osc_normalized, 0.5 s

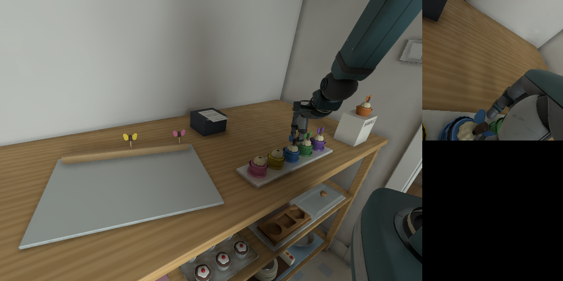R 267 -438 907, 0 0 -100, 40 -92 0, 16, tips 15 25 124, 15 68 125, 7 44 72. Base. Camera 268 265 1213, 36 -81 -47, -90 -44 7

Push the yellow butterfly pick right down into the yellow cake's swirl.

[-0.023, -0.147, 0.017, 0.000, -0.001, -0.043, 0.66, 0.000, 0.000, 0.000, 0.000, 0.000, 0.000, 0.000, 0.000, 0.012, 0.000, 0.000, 0.000]
